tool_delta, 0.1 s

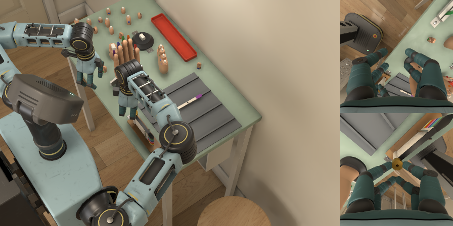R -146 1360 862, -8 100 1, -12 0 -99, 17, tips 18 -15 130, 19 19 130, -19 4 129, -19 -7 130. L -279 1331 976, 0 100 0, 32 0 95, 35, tips 19 25 131, 19 -26 131, -19 -26 131, -19 26 131. Base. Camera 2227, 0 85 53, 100 1 0

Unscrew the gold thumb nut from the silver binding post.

R501501501499500494504t500497500i500503500m500503500r500497500 L500500500500500500501t500500500i500500500m500500500r500500500 B500500500
